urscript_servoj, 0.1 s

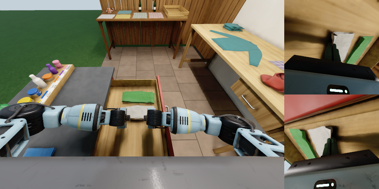R joints 77 23 -88 104 -153 82 173, 459 -55 693, 40 1 -92, -92 -2 -40, 2. L joints 90 31 -103 109 33 -74 4, 460 116 693, 40 1 -91, 91 2 40, 2. Torso joints 399. Base. Head 0 52. Camera 192 0 1296, 62 0 -79, 0 -100 0
servoj([1.3456, 0.4014, -1.5329, 1.8122, -2.6638, 1.4369, 3.0175]) # right
rq_move(250) # right
servoj([1.5661, 0.5494, -1.7980, 1.9067, 0.5688, -1.2891, 0.0653]) # left
rq_move(250) # left
set_torso([0.399])
set_base([0.000, 0.000, 0.0000])
set_head([-0.0012, 0.9083])

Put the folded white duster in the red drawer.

servoj([1.3361, 0.4001, -1.5288, 1.8105, -2.6734, 1.4387, 3.0146]) # right
rq_move(255) # right
servoj([1.5618, 0.5514, -1.8003, 1.9074, 0.5595, -1.2848, 0.0696]) # left
rq_move(255) # left
